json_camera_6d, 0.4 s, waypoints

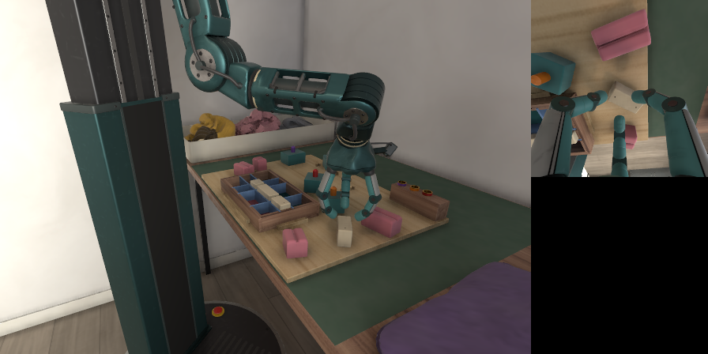R 166 67 620, 1 93 38, -20 37 -91, 42, tips 0 -30 152, 26 15 152, -25 14 152. Base. Camera 374, -2 -93 -37
{"arm": {"position": [0.166, 0.067, 0.620], "rotation": [0.980, 0.062, -0.189, -0.198, 0.372, -0.907], "gripper": 0.042, "thumb": [0.000, -0.030, 0.152], "index": [0.026, 0.015, 0.152], "middle": [-0.025, 0.014, 0.152]}, "base": [0.000, 0.000, 0.000]}

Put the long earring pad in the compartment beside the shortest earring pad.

{"arm": {"position": [0.166, 0.087, 0.629], "rotation": [0.980, 0.051, -0.192, -0.197, 0.370, -0.908], "gripper": 0.042, "thumb": [0.000, -0.029, 0.152], "index": [0.025, 0.015, 0.152], "middle": [-0.024, 0.014, 0.152]}, "base": [0.000, 0.000, 0.000]}
